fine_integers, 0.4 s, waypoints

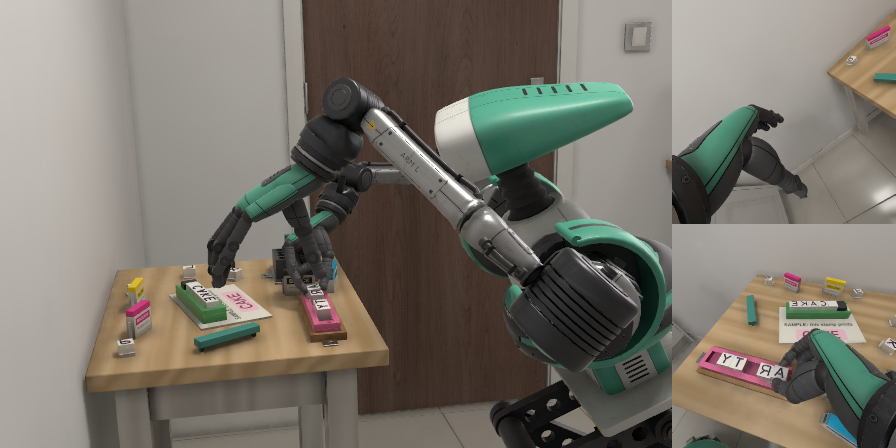R 492 -145 43, -13 54 -83, 99 8 -10, 9, tips 16 30 124, 16 62 125, 7 45 63, -11 43 56, -22 42 51. L 547 281 200, 0 1 -100, -100 1 0, 96, tips 15 12 123, 21 -106 124, 4 -106 125, -13 -107 122, -28 -104 102. Camera 508 1273 501, -4 -97 -24, -100 5 -3
49229,-14521,4251,-18014,-18894,-4366,859,1557,2973,12410,1556,6180,12528,692,4484,6280,-1053,4256,5574,-2213,4222,5101,54679,28147,20002,-22048,22278,91,9600,1506,1202,12308,2109,-10567,12423,399,-10621,12529,-1253,-10690,12154,-2814,-10438,10221

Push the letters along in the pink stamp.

48952,-14547,4106,-18025,-19476,-5420,1314,1523,2707,12428,1548,6546,12545,690,4491,6280,-1073,4276,5533,-2171,4225,5119,54706,28168,19978,-22051,22276,98,9600,1506,1202,12308,2109,-10567,12423,399,-10621,12529,-1253,-10690,12154,-2814,-10438,10222
